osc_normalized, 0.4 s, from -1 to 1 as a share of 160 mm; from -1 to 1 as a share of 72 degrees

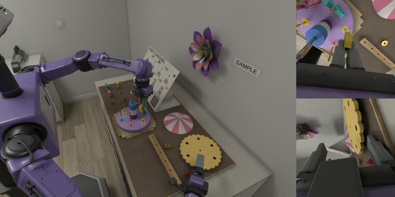R 643 -440 69, 73 66 -18, -13 -12 -98, 94. L 554 -79 183, 0 0 -100, 44 -90 0, 11. Camera 280 -686 755, 35 70 -63, 89 -45 -1

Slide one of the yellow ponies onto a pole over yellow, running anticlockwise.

[0.000, 0.000, 0.000, 0.000, 0.000, 0.000, -1.00, -0.002, 0.004, -0.044, 0.000, 0.000, 0.000, 1.00]
